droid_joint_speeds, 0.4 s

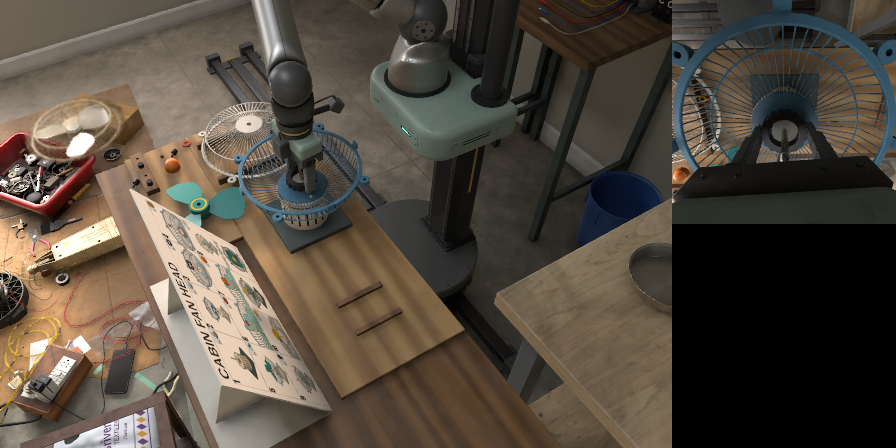R joints 28 55 80 113 -60 69 -110, 452 212 960, 1 0 -100, -11 99 0, 60. Torso joints 531. Base. Camera 745 1023 1797, -27 -60 -76, -89 45 -4

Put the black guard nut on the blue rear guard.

[0.00, 0.00, 0.00, 0.00, 0.00, 0.00, 0.00, 0.55, 0.000, 0.000, 0.000, 0.000]
